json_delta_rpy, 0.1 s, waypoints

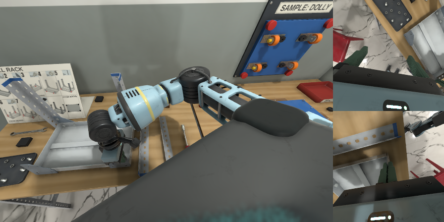R 378 12 78, -9 2 -100, -88 46 9, 2. L 407 418 242, 34 8 -94, 25 -97 1, 110. Base. Head -32 49. Camera 129 -42 577, 56 -35 -75, -53 -85 0

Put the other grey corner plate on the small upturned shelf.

{"right": {"position": {"x": 0.6, "y": -0.6, "z": -3.6}, "rotation": {"roll": -0.1, "pitch": 0.0, "yaw": -0.1}, "grip": 0.00}, "left": {"position": {"x": -0.4, "y": 0.9, "z": -0.4}, "rotation": {"roll": 0.0, "pitch": 0.2, "yaw": -0.1}}, "base": {"forward": -0.2, "left": 0.2, "turn_left": 0.0}, "head": {"pan": 0.5, "tilt": 0.0}}
